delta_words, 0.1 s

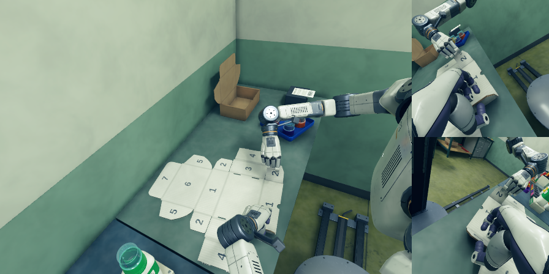R 225 737 647, 13 97 -19, -19 -16 -97, 11, tips 16 29 105, 18 67 107, 6 43 75, -10 40 66, -21 39 60. L 128 737 388, 22 97 7, -47 17 -87, 10, tips 16 -31 105, 17 -67 108, 6 -44 74, -10 -40 66, -21 -39 59. Base. Camera 1564, -6 64 76, 100 9 0

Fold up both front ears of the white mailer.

R right 0 close 1t500500501i500500501m500500500r500500500l500500500 L right 0 open 2t501503502i500500500m500500500r500500500l500500501 B500500500
